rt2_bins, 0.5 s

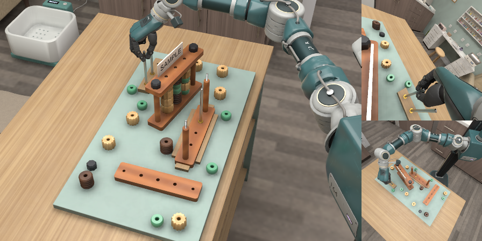R 433 -667 149, 0 -1 -100, 100 3 0, 0, tips 15 38 124, 24 52 125, 6 52 125, -10 40 63, -22 40 57. Base. Camera 553 494 1064, -14 -68 -72, -98 20 0

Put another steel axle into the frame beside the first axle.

0 128 128 138 128 128 128 255 128 128 128 128 128 128 128 128 128 128 128 127 129 128 127 128 128 128
